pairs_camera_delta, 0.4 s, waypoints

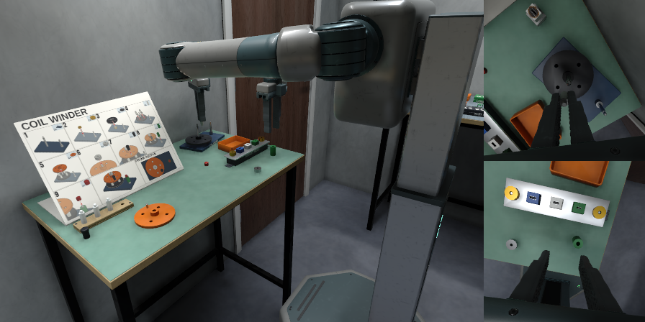R 110 -124 1168, 3 90 43, 59 -36 72, 48. L -164 -176 1308, 4 91 42, -42 -36 83, 12. Base. Camera 514, -3 -90 -43

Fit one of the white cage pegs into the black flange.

R: position x=+0 y=+0 z=+0 rotation rx=-0.1 ry=+0.0 rz=+0.0 | L: position x=-3 y=+27 z=+50 rotation rx=+0.5 ry=-0.9 rz=+0.5 grip=-12 | base forward=+0 left=+0 turn_left=+0.0
